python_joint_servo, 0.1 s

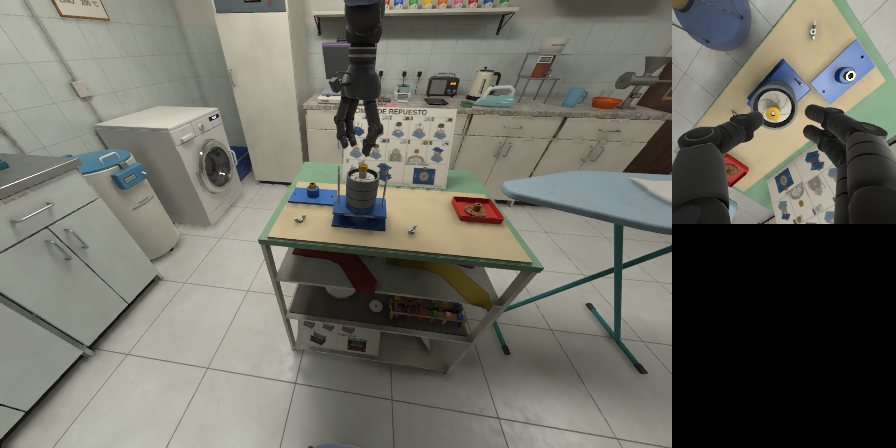R joints 139 11 -122 91 -71 48 125, 751 14 252, -1 0 -100, 78 63 -1, 54, tips 0 -39 177, 15 37 177, -15 38 178. Torso joints 457. Base. Camera 140 6 464, 77 8 -63, 11 -99 0
arm.servo_j([2.431, 0.198, -2.122, 1.593, -1.231, 0.835, 2.183])
arm.gripper.move(0.054)
arm.move_thumb(0.000, -0.039, 0.177)
arm.move_index(0.015, 0.037, 0.177)
arm.move_middle(-0.015, 0.038, 0.178)
torso.move(0.457)
base.move(0.000, 0.000, 0.000)

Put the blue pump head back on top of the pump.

arm.servo_j([2.434, 0.118, -2.186, 1.532, -1.137, 0.873, 1.822])
arm.gripper.move(0.057)
arm.move_thumb(0.000, -0.040, 0.176)
arm.move_index(0.015, 0.039, 0.177)
arm.move_middle(-0.015, 0.040, 0.178)
